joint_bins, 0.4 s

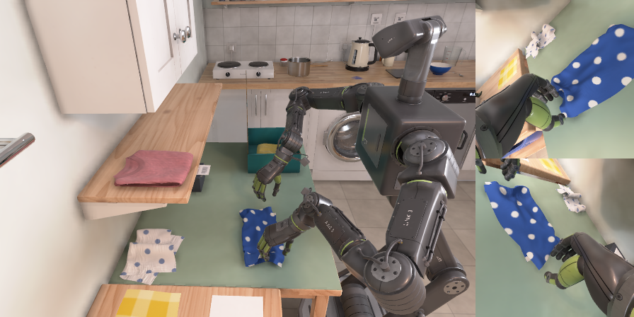R joints 70 48 -98 125 33 -57 61, 404 -94 880, 1 0 -100, 85 53 1, 35, tips 15 22 124, 21 71 126, 4 72 125, -12 72 121, -27 74 109. L joints 56 57 -87 131 23 -74 79, 393 178 872, 0 0 -100, -100 6 0, 37, tips 15 -21 124, 21 -73 125, 4 -73 125, -12 -73 121, -28 -76 109. Torso joints 459. Base. Camera 463 883 1625, 5 -86 -51, -100 -4 -3

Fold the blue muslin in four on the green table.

131 114 118 102 146 162 87 94 128 128 128 128 128 128 128 128 128 128 128 128 128 128 128 117 121 127 127 113 104 159 100 128 128 128 128 128 128 128 128 128 128 128 128 128 128 128 129 128 128 128
